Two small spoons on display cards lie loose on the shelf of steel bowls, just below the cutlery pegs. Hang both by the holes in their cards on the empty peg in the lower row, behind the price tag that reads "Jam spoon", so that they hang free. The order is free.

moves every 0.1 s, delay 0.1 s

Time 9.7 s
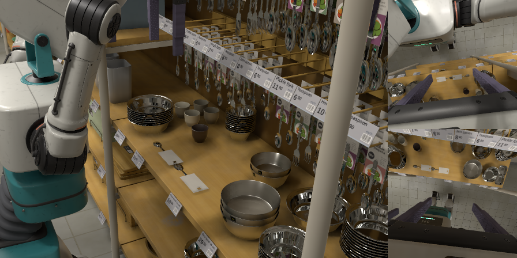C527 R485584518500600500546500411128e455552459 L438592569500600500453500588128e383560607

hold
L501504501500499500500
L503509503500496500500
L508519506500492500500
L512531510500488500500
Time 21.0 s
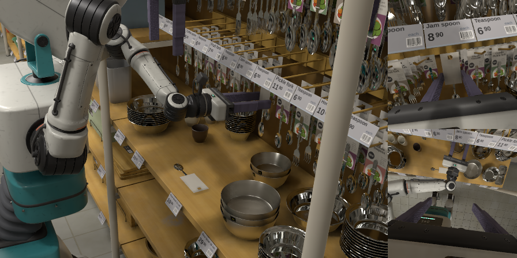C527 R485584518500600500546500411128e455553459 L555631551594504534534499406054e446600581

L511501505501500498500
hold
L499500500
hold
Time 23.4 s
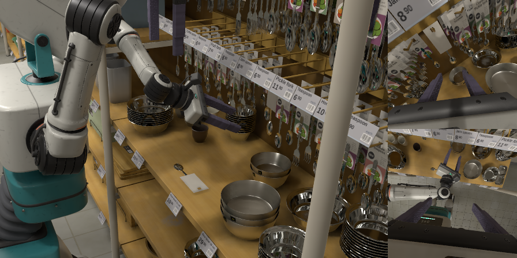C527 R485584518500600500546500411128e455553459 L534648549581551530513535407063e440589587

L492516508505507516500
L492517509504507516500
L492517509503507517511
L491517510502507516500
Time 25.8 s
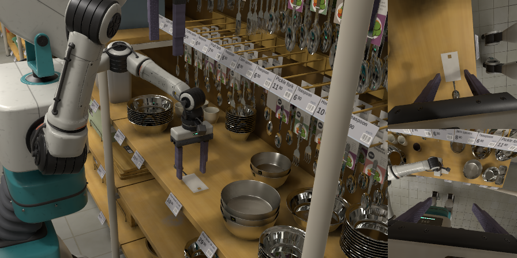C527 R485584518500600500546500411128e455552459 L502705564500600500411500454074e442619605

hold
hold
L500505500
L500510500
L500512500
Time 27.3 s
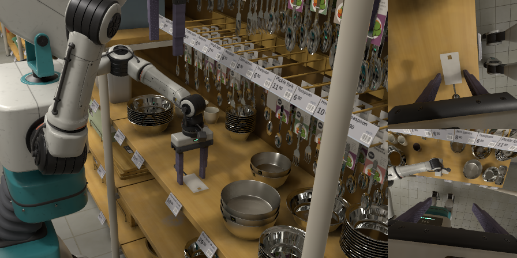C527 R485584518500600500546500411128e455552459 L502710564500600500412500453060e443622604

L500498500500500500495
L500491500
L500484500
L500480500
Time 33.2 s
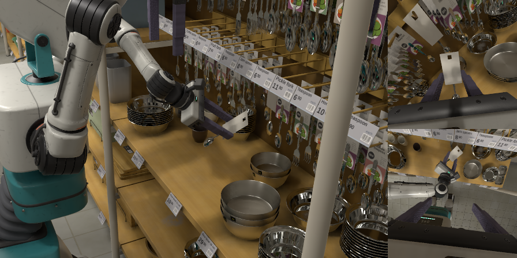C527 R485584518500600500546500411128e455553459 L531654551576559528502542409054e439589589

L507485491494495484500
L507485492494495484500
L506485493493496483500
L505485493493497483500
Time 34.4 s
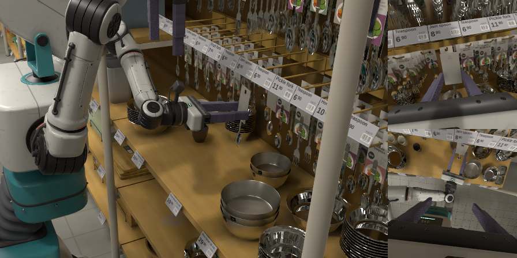C527 R485584518500600500546500411128e455552459 L538636542594508534534501406054e445595579

hold
hold
hold
L503495502
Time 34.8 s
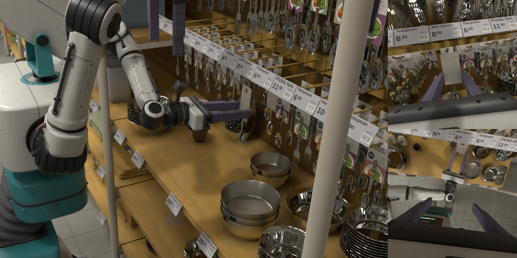C527 R485584518500600500546500411128e455552459 L539636543594507534534500406054e445596579

L506490504500500501500
L507487504
L506488504
L506492504
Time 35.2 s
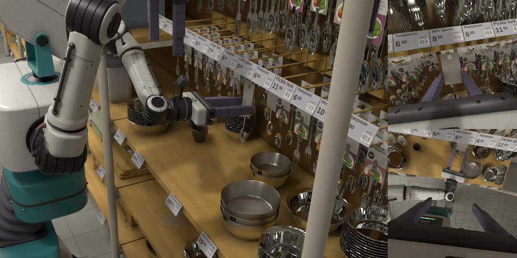C527 R485584518500600500546500411128e455552459 L541632544594508534534500406054e445595580

L507496504
L507499503
L507501503
L508503504
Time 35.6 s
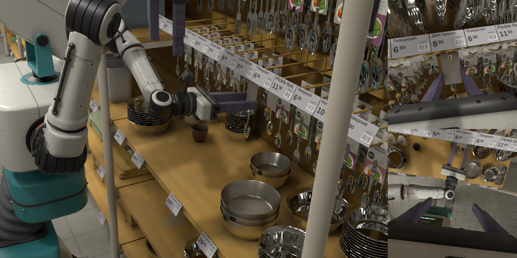C527 R485584518500600500546500411128e455552459 L544630546594508534534500406054e444594581

L510504506
L514504507501500498500e503505497
L517502509501500497500
L516501508501500496500
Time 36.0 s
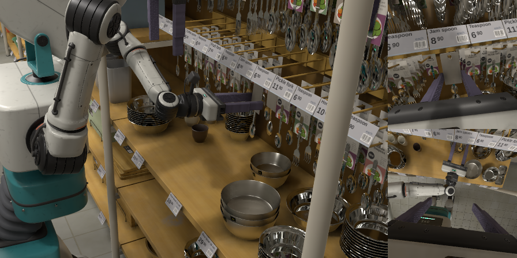C527 R485584518500600500546500411128e455552459 L549631548594506534534500406054e445596580

L514502507502500496500
L508502504501500497500
L503500501
hold
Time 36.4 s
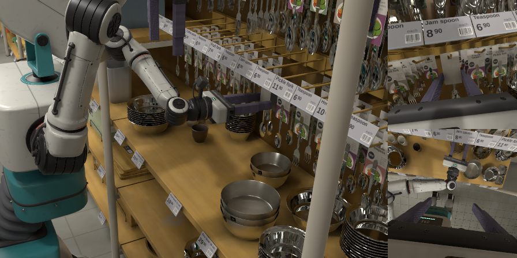C527 R485584518500600500546500411128e455552459 L555632551594501534534500406054e447600580

hold
L500500500500500500510
L500500500500500500509
hold
hold
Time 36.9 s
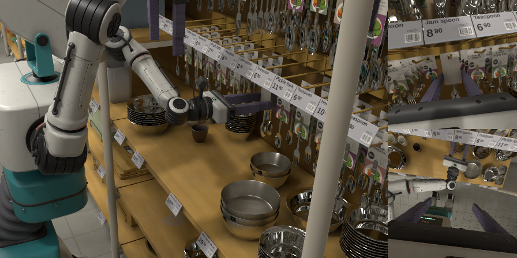C527 R485584518500600500546500411128e455552459 L555632551594501534534500406064e447600580

L499500500
L494500498
L488500495
L478500493500500501500
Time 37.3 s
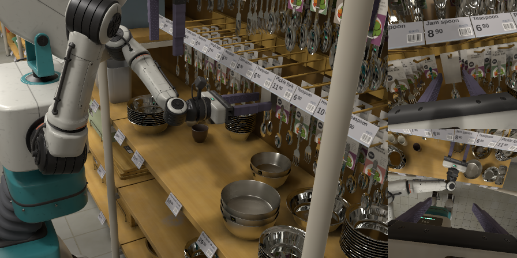C527 R485584518500600500546500411128e455552459 L553632550594501534534500406063e447600580

L468501494499500502500e493486506
L461503502498500504500
L458505509497499505500
L460506512497499506500
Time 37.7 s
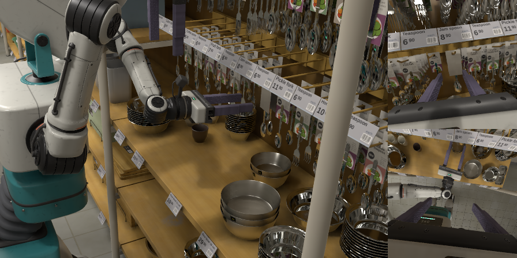C527 R485584518500600500546500411128e455552459 L538633550594506534534499406063e444594584

L464505511497500506527
L473503508498500504500
L484502506499499502500e494493506
L493502503
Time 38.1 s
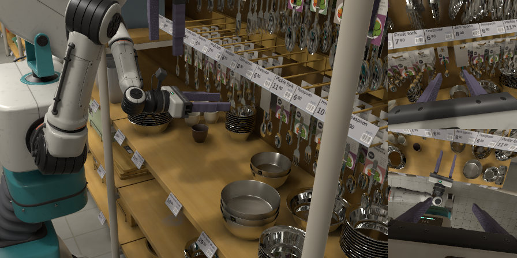C527 R485584518500600500546500411128e455552459 L524635554593513533534498406078e439590593

hold
hold
hold
hold
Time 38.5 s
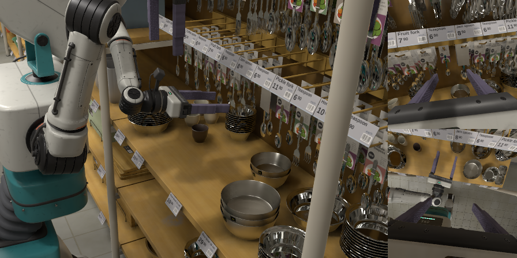C527 R485584518500600500546500411128e455552459 L523635554593514534534498406090e438589593

hold
hold
hold
hold
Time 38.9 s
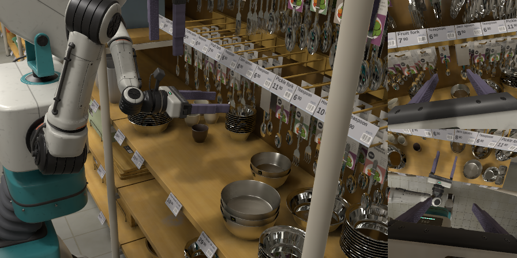C527 R485584518500600500546500411128e455552459 L523635554593514534535498406090e438589593

hold
hold
hold
hold
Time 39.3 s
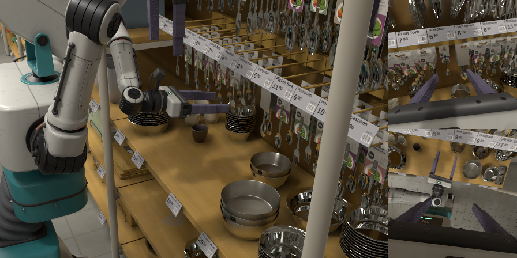C527 R485584518500600500546500411128e455552459 L523635554593514534535498406090e438589593

done
